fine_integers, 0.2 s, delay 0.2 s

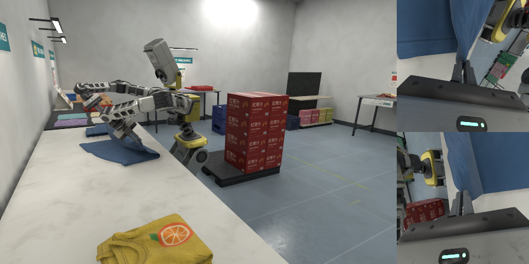R 449 -176 996, -58 34 -74, 81 15 -57, 4. L 322 238 917, -67 -11 -74, -73 -13 68, 6. Base. Camera 557 1418 1295, -43 -86 -27, -90 44 1
44876,-17566,99591,-16778,-17349,2148,423,32194,23805,91701,19202,-16088,-6334,592,0,0,0

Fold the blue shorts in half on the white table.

49847,-16726,94771,-17005,-18115,1072,410,34582,24244,88846,18712,-15688,-6746,488,-15,-1,0
